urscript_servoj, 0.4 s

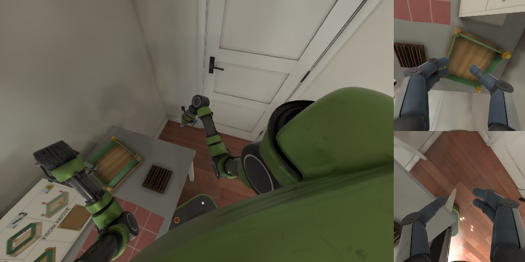R joints 11 13 100 43 -108 85, 570 -236 931, 23 0 -97, 9 -100 2, 50, tips 0 -34 146, 12 33 147, -12 33 147. L joints 8 11 124 -21 -100 -156, 510 317 1038, 0 -2 -100, 74 67 -1, 37, tips 0 28 146, 12 -26 146, -12 -27 147. Torso joints 664. Base. Camera 94 -35 1657, 47 -27 -84, -50 -87 0
servoj([0.1901, 0.2291, 1.7519, 0.7495, -1.8805, 1.4825]) # right
rq_move(153) # right
set_thumb([0.000, -0.034, 0.146]) # right
set_index([0.012, 0.033, 0.147]) # right
set_middle([-0.012, 0.033, 0.147]) # right
servoj([0.1387, 0.1982, 2.1640, -0.3607, -1.7458, -2.7204]) # left
rq_move(180) # left
set_thumb([0.000, 0.028, 0.146]) # left
set_index([0.012, -0.026, 0.146]) # left
set_middle([-0.012, -0.027, 0.147]) # left
set_torso([0.664])
set_base([0.000, 0.000, 0.0000])

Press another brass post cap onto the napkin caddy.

set_thumb([0.000, -0.035, 0.146]) # right
set_index([0.012, 0.033, 0.146]) # right
set_middle([-0.012, 0.033, 0.146]) # right
servoj([0.1498, 0.1813, 2.2079, -0.3761, -1.7796, -2.7292]) # left
set_index([0.012, -0.027, 0.146]) # left
set_base([0.000, 0.000, -0.0002])
